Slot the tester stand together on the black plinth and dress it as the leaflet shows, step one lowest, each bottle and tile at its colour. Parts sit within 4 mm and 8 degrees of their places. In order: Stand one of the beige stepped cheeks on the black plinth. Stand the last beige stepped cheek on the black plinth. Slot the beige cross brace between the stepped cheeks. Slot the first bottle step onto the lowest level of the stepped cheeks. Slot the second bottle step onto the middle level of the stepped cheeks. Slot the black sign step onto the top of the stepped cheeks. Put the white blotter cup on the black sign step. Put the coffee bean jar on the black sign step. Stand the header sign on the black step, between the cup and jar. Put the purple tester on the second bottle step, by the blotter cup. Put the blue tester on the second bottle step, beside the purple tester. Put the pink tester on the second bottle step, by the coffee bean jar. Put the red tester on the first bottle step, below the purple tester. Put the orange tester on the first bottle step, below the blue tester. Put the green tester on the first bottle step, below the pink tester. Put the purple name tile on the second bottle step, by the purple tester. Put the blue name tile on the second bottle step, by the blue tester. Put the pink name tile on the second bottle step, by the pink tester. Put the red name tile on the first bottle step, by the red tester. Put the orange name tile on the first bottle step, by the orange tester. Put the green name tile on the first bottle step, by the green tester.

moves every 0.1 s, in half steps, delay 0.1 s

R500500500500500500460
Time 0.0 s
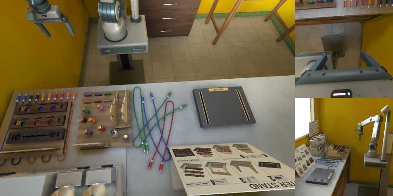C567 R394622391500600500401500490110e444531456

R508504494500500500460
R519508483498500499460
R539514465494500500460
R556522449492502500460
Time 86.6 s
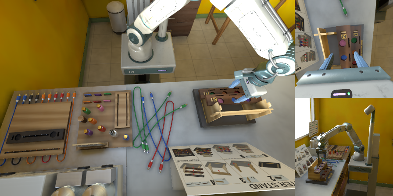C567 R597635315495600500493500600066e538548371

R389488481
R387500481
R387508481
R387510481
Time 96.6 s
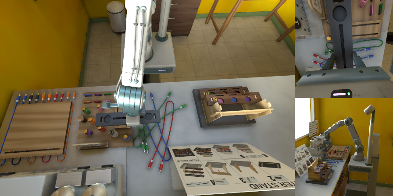C567 R495642289495600500493500600056e503539366

R613482513
R613482513
R613484513
R613484513
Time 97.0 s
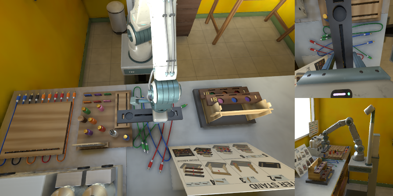C567 R518638292495600500493499600056e509538369

R613484513
R612484515501500498500
R612484515
R613484513
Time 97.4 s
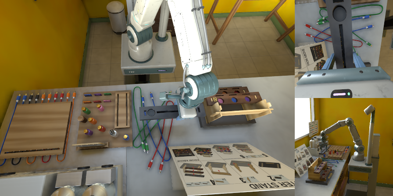C567 R542635295496600500493499600056e516540369

R613484511
R613488511e553520496
R613490513
R615492514
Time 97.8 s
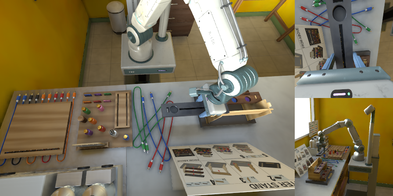C567 R565633297496600501493499600056e527544368

R613492511
R613494511
R615496512
R615498512
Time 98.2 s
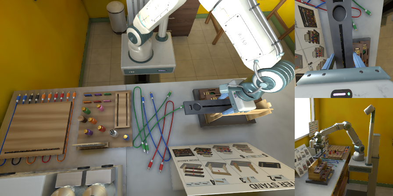C567 R589631299495600501493499600056e539552365

R612498509
R604498508
R591500509
R568506509
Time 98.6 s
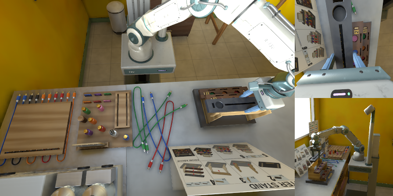C567 R612631301495600501493499600056e552564361

R546514505
R525520501
R510522501
R502514501
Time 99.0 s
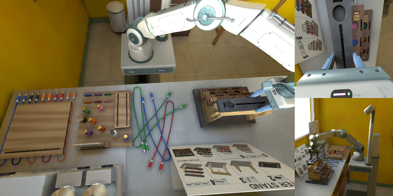C567 R621634302496600501493499600056e557570359

hold
R498500499
hold
hold
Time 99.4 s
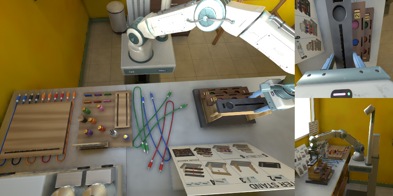C567 R621636302496600501493499600056e557570359

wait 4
R499498502
hold
hold
hold
R498504501
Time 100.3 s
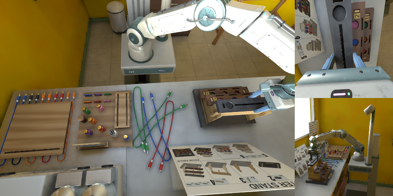C567 R621636302496600501493499600056e557570359

R498512501
R498516501
R499516502
R500518500
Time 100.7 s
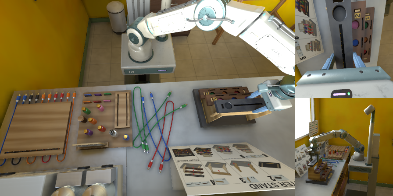C567 R621638303496600501493499600056e557570360

R500518500
R498512499
hold
hold
